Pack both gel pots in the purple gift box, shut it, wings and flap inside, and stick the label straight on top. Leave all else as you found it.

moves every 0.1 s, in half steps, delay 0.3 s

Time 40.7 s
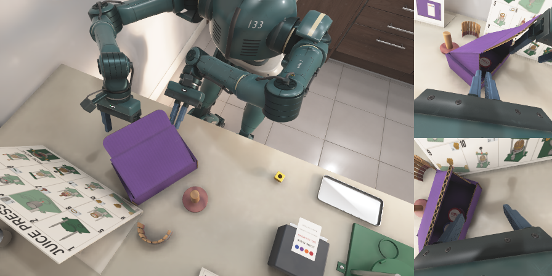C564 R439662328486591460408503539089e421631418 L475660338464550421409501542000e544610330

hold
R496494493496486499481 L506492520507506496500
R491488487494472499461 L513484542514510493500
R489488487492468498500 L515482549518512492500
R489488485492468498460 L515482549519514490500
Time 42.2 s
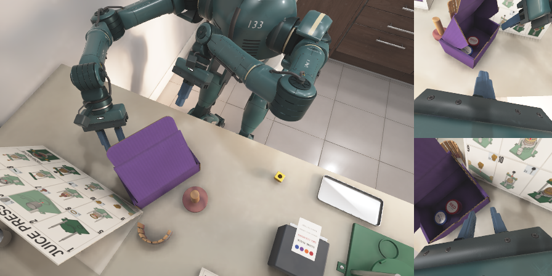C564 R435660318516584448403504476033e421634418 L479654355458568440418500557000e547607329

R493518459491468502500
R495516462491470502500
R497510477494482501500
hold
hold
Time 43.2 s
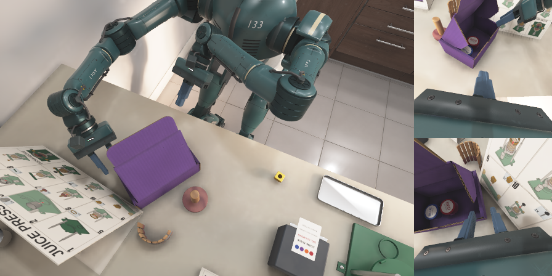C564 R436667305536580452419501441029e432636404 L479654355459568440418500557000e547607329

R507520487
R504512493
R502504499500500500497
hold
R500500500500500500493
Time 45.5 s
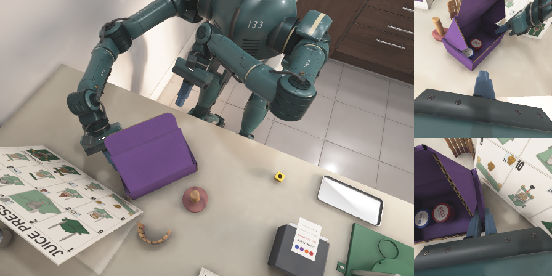C564 R435673313524580445409499459009e421642419 L479654355458568440418500557000e547607329

R490500551500524498500
R490500551500524498500
R492500550502524499500
R495500548502524499500
R494500550500524498500
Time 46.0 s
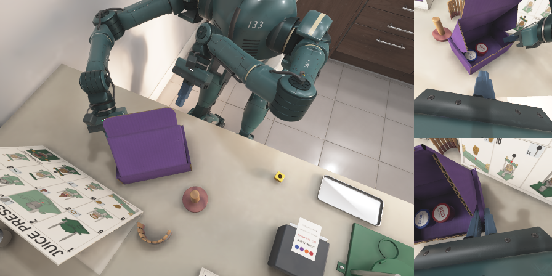C564 R431673327511579440402499482009e414643434 L479654355458568440418500557000e547607329

R494502550500524498500
R497502549502524499500
R497502547502524499500
R497502547502524499500
R499502547502524499500
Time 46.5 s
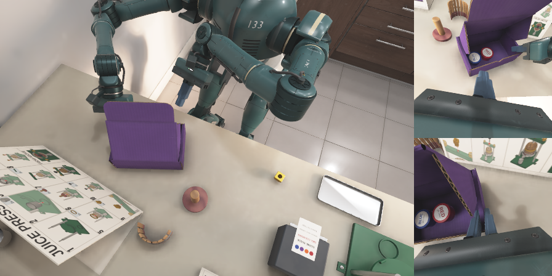C564 R429672340496579439400500506009e411642446 L479654355458568440418500557000e547607329

R501502548502524499500
R501502548502524499500
R501502546502524499500
R500502541502522499500
R500502527502514499500
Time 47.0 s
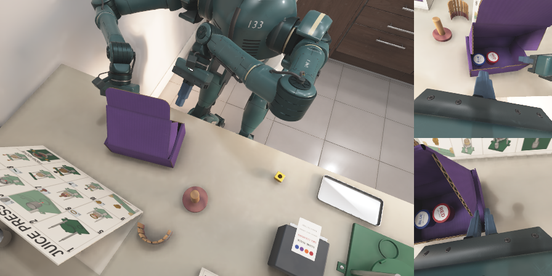C564 R429672353482579442404500529009e410642455 L479654355458568440418500557000e547607329

R500502510
hold
hold
L486518480
L471536460500500502500
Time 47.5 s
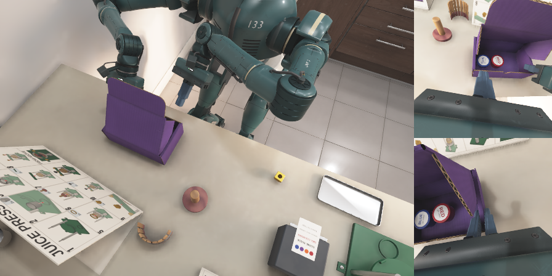C564 R429672361474579445409500542009e410641458 L479654355458568440418500557000e547607329

L466542453498500501500
L468542455498502501500e504520493
L471538458498502501500
L472536460
L475534465500500502500
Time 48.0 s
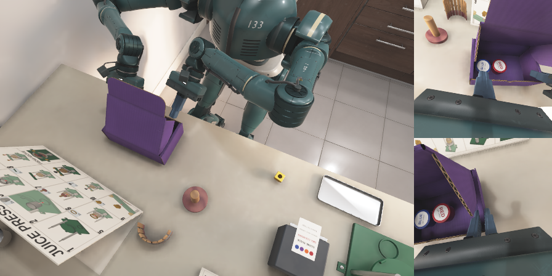C564 R429672361474579445409500542009e410641458 L472663345458567439418500557000e548612327

L478532470
L482528473
L485524478
L491514487
hold
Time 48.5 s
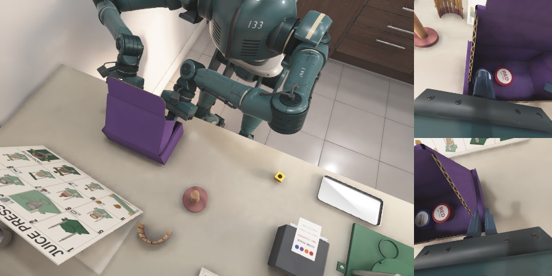C564 R429672361474579445409500542009e410641458 L466672336457566438418500557000e548618326

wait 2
L500502500
L500504500
L500506500
L498506500
L493506502
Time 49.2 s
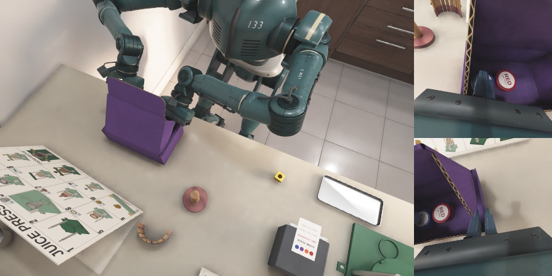C564 R429672361474579445409500541009e410641458 L465674334457566438418500557000e548619326

L486506507
L484506508
L484506508
L486506509
L486506507
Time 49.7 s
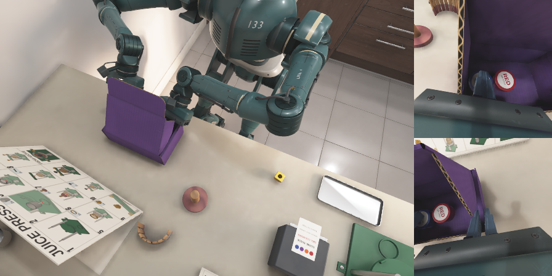C564 R429672361474579445409500541009e410641458 L463675335457566438418500557000e545620327

L491506504
hold
hold
hold
L505500497
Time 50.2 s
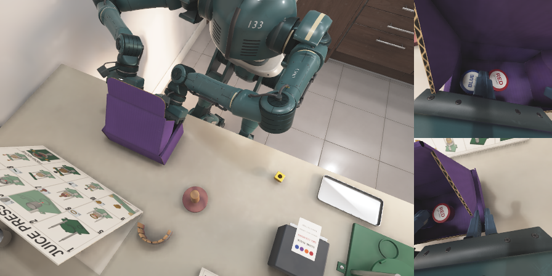C564 R429672361474579445409500541009e410641458 L459675337457565438418500557000e542621329

L514496493
L528496486
L537498482
L526506488
L508512494
hold
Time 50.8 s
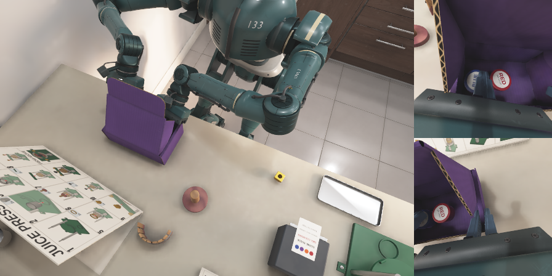C564 R429672361474579445409500541009e410641458 L464674335457566438418500557000e548620326

L500508502
L493508504
L486508507
L484508508
L484508508
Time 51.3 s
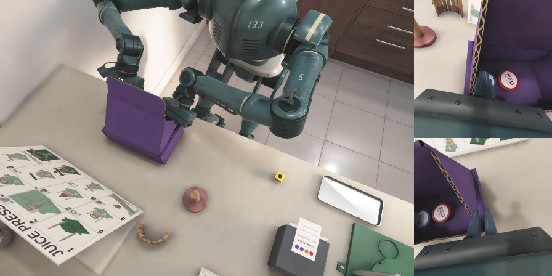C564 R429672361474579445409500541009e410641457 L466675334457565438418500557000e548620326

L484508508
L486508505
L493508504
hold
hold
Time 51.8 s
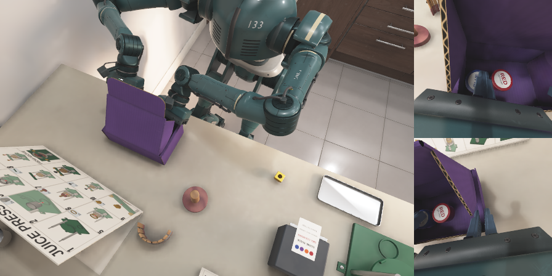C564 R429672361474579445409500541009e410641457 L461675336457565438418500557000e544621328

hold
L509492513
L518476527e501476502
L526456539500502500500
L534448547498502500510
L532442545499504496506
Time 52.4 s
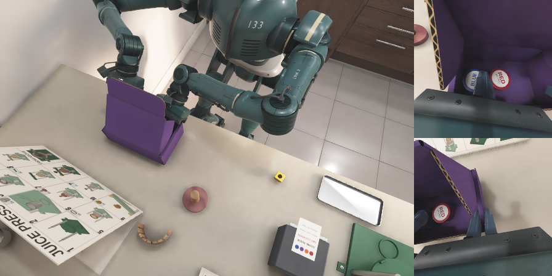C564 R429672361475579445409500541009e410641458 L462673338457566438418500557000e544619328

L528438540498510491507
L521434532495518486500
L515432524494524482515
L512430519494526480500
L510430517495528478507
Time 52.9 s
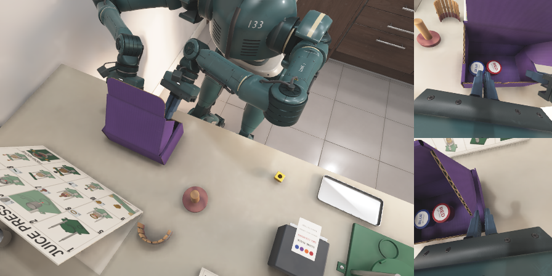C564 R429672361475579445409500541009e410641458 L470657350456567440422504562006e546608329

L505436514493528478500
L502442511493530480500
L499448506493530480500e519470507
L496454501493528480500
L492460500492528482500
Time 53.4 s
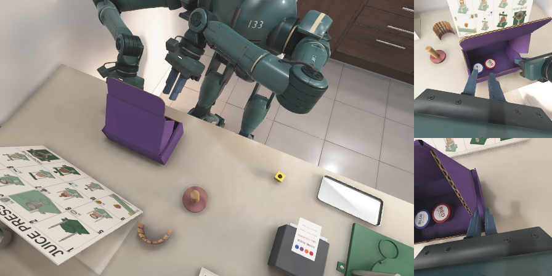C564 R429672361475579445409500541009e410641458 L473639355455572448443522579024e552598331

L488468497492530482500
L487472493490530481500
L485472492490530481500
L485476492490530481500
L488482491490530481500
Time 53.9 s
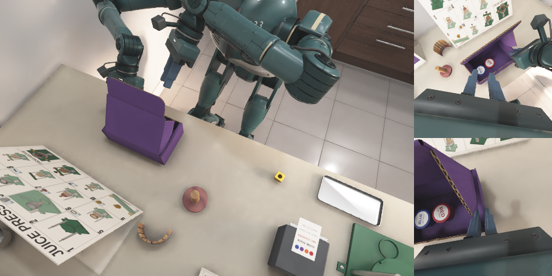C564 R429672361475579445409500541009e410641458 L471627355455577456473535589024e554593333

L490488489490528481500
L491494487490528481500
L491502486490528481500
L491508486491528479500
L491510486489528479500
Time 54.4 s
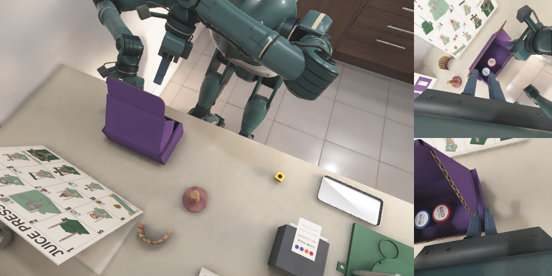C564 R429672361475579445409500541009e410641458 L468622352458582461506546589024e552592334

L493510486490526481500
L496508491495514488500
hold
hold
hold
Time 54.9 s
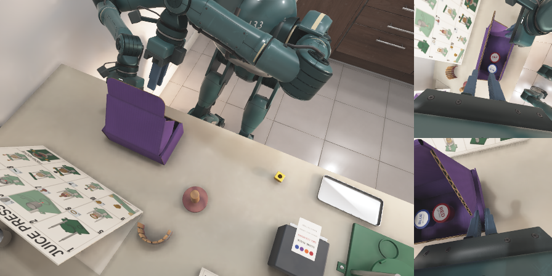C564 R429672361475579445409500541009e410641458 L466624348464586464536549579024e550594334

L497510489505502497500
L493520478512502495500
L492532473511500497500
L492538473507500498500
L490546475
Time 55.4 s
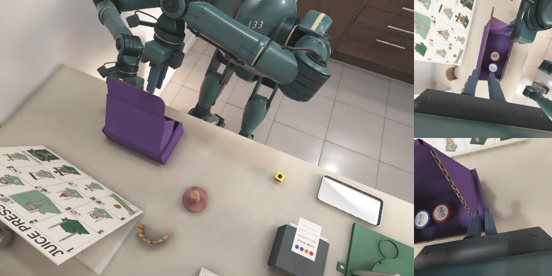C564 R429672361475579445409500541009e410641458 L465627346466588467539545581024e550596333

L489552477500500500494
L492544484491500504500
L496528491483500510487
L500514500474500512500
L501508502468500515500
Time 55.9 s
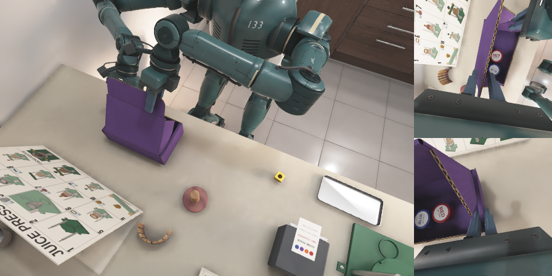C564 R429672361475579445409500541009e410641458 L463639340466588468539544581018e550602330

L501504504467500517500
L501504504467500517500
L501506504468500515497
L501506504465500516507
L501506502465500516500
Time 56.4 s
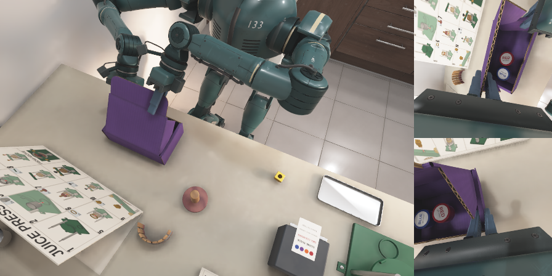C564 R429672361475579445409500541009e410641458 L463641340454567442530573562008e551600330

L501508502467500517500
L501508502468498515500
L501508502466498514500e471494520
L500506500465500516500e469488526
L498506500467500517500e464476539
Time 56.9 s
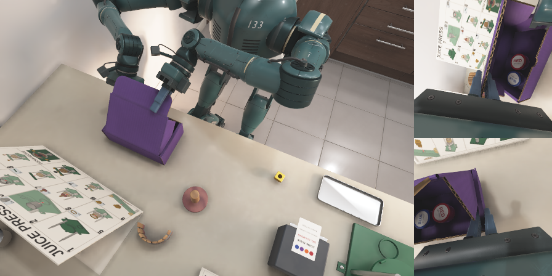C564 R429672361474579445409500542009e410641457 L464643341446541426518591538009e546599333

L499508498467498517500e459466550
L499506498468498515505e455470559
L502504500477498509500e466478547
L503500505491498502512
L507494514510498494500e509482506
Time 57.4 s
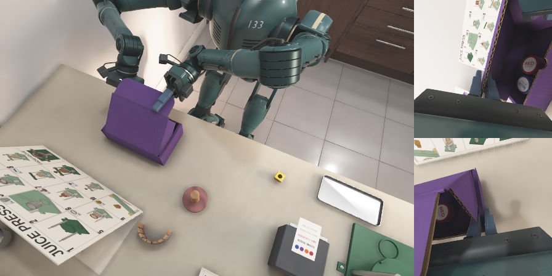C564 R429672361474580445409499542009e410641457 L464644342442508419503600507014e536592345

L511488523526500488503e529476492
L517480533532500485500
L519474540532500485500
L520470544530500485500
L520468544528500486500
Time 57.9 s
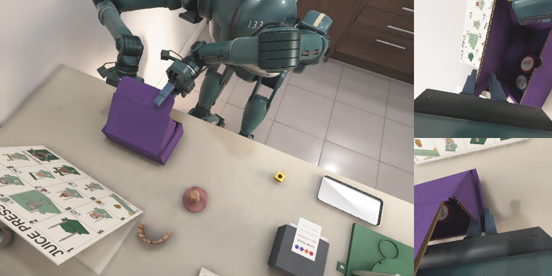C564 R429672361475580445409500541009e410641457 L466641347444521420509598519028e539587346

L514480528518500492500
L504494509
L500500500500500498500
hold
hold
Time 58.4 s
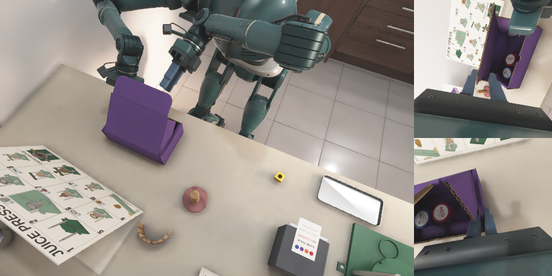C564 R429672361475580445409500541009e410641457 L470635356446542427518591538028e545584344

R500502500500500498515
hold
hold
hold
R501496502 L500500500501500502495
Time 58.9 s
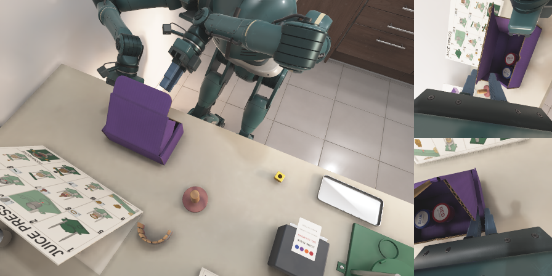C564 R429673361475580445409500541018e410641457 L470635356447542427519591538028e545584344

R507480514 L497500503512494509500
R512462528 L496498509523486516492
R512456536 L497498512528484519500
R508460537 L497498512528486519496
R492470541 L498498510528484519500
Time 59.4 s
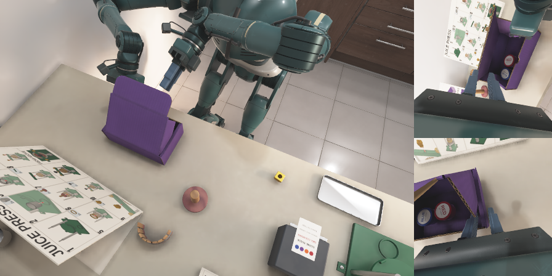C564 R431668364475580445409500541024e409640459 L470635357448545428511588547018e545585343

R473472543502498500505 L497498512528484519496
R462458530504496499500 L495498511526486519500
R456438510507494498506 L495498511528484519500
R458428486507496496500e495472476 L498498510528484519500e499510494
R463430466508500494500e494472447 L498500510528484519496e502510492
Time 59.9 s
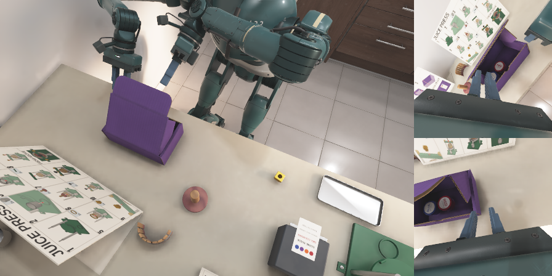C564 R426658374476581446408500540029e410635470 L469635360448554433487572568010e544589340

R471438442507508489500e496476415 L496502509528484519500
R477450423507512487500e502474400 L494502507528486519500
R488464413507512487500 L494504507528486519500
R501478410507508489516 L497506505528484519500
R518494410504500491500 L495508505528484519500
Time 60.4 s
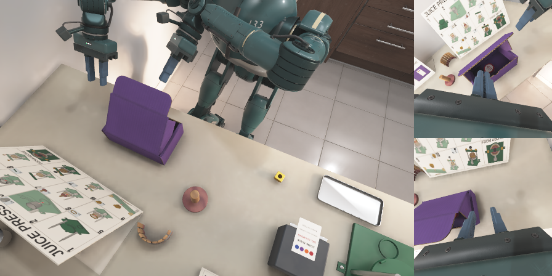C564 R417640362482586453410504543034e409627453 L468635363447561441464546581003e544593338

R534512411504494493527 L495508505528484519500
R544530418503490497500 L495508505529484517500
R552544428502490500521 L495508505529484517500
R555558441503496505500 L495508505528484519500
R557566452504500507516 L495508505526486519500
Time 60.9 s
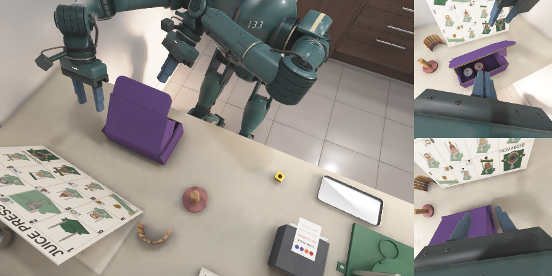C564 R423640339490590458410509542064e415624428 L467637364444566450445515582003e545599334

R559574459504500509500 L495506505528486519500
R555570466504502509500 L493508504529484517500
R535544482502502507500 L493508504529484517500
R510514494 L495506505527486517500
L497504503516492510500
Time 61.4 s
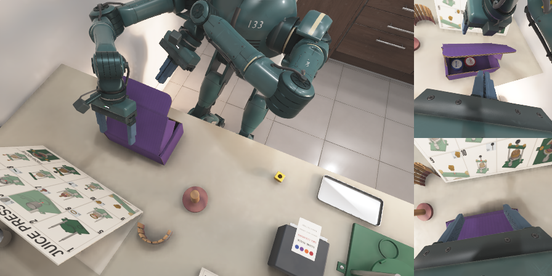C564 R439659326484591462409501541088e423630415 L465639365439568460433483572003e546607330

R500500500
hold
hold
R498514501
R495528503
R494532501
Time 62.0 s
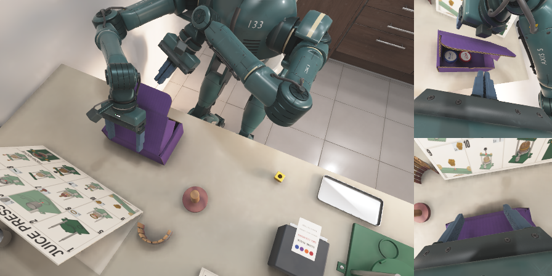C564 R441660325483591462409500541088e423630414 L464640366436568464430469565003e547611328

R495526497
R497526495
R497524495
R497522495
R497520495
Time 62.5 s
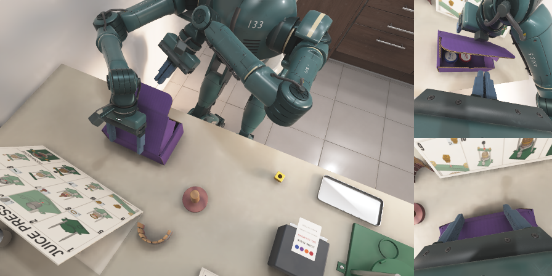C564 R440667325483591462409500541088e423634415 L464640366436568464430469565003e547611328

R499518496
R499516498
R499512498
hold
hold
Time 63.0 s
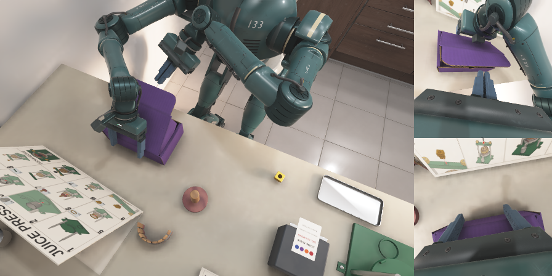C564 R439671324483591462409500541088e423636414 L464640366436568464430469565003e547611328

hold
L493506486
L486514474
L484516473500498500500
L487518476
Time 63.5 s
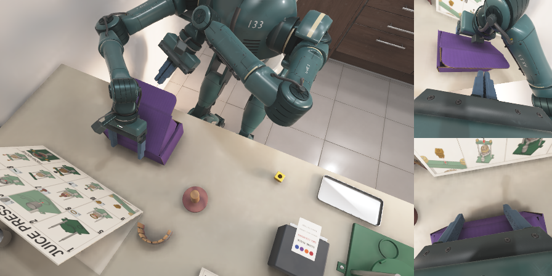C564 R439672323483591462409500541088e423636414 L464640366436568464431469565003e547611328

L488526481
L492532484
L490538483e501514496
R505508505 L490542481e501518496
L487544476e504524493
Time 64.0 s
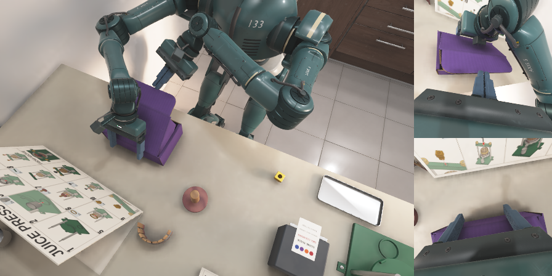C564 R438672323483591462409500541089e424636414 L463644363436568465431468565001e548614327

L486546472498498501500e503524495
L486544472
L488540474
L487538470
L485536468
